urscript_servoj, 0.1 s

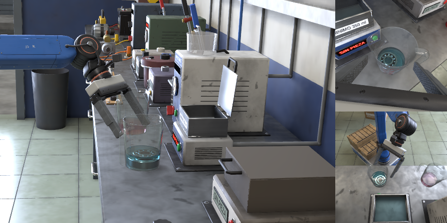R joints 25 -6 98 -39 69 69, 718 -452 112, 5 -66 -75, -100 -7 0, 128. Camera -511 -1460 603, 78 56 -27, 59 -81 4
servoj([0.4308, -0.1001, 1.7128, -0.6739, 1.2073, 1.2118])
rq_move(0)

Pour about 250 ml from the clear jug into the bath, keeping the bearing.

servoj([0.3648, -0.1205, 1.6500, -0.6717, 1.3146, 1.2113])
